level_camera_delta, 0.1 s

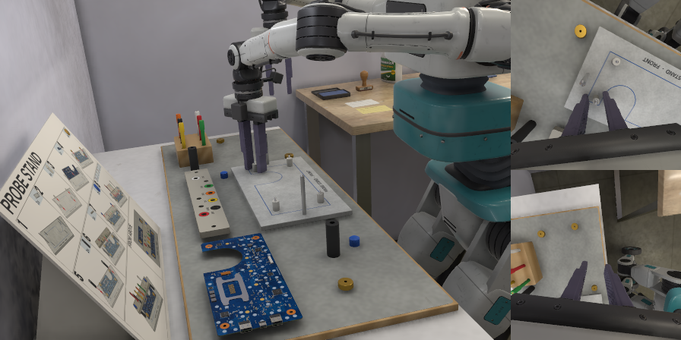R 41 297 1393, 0 100 0, 100 0 -7, 36. L -38 422 1156, 0 100 0, 72 0 -69, 30. Base. Camera 461, -3 35 94, 100 9 0

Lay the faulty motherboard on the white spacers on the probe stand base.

L500496500 B500500500
